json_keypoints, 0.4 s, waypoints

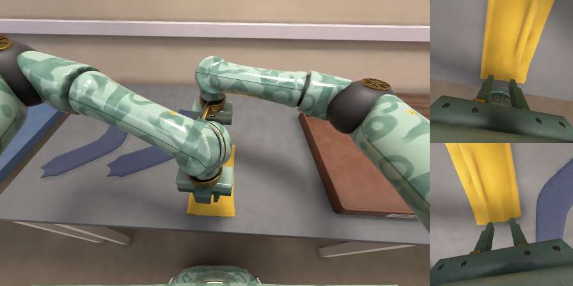R 533 5 73, -1 0 -100, 10 99 0, 34. L 327 19 72, -1 0 -100, -10 -100 0, 34. Base. Head 0 52. Camera 175 -1 487, 62 0 -79, 0 -100 0
{"right": {"points": [533.8, 5.2, 192.7, 530.3, -21.8, 72.8, 535.7, 31.8, 72.7]}, "left": {"points": [327.7, 19.1, 192.1, 324.4, -7.7, 72.1, 329.7, 46.0, 72.1]}, "base": [0.0, 0.0, 0.000], "head": [0.000, 0.906]}

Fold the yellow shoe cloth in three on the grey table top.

{"right": {"points": [534.0, 5.6, 192.1, 530.5, -21.4, 72.2, 535.9, 32.2, 72.1]}, "left": {"points": [327.8, 19.9, 192.4, 324.4, -6.9, 72.4, 329.6, 46.8, 72.4]}, "base": [-30.1, 6.1, -0.008], "head": [0.002, 0.908]}
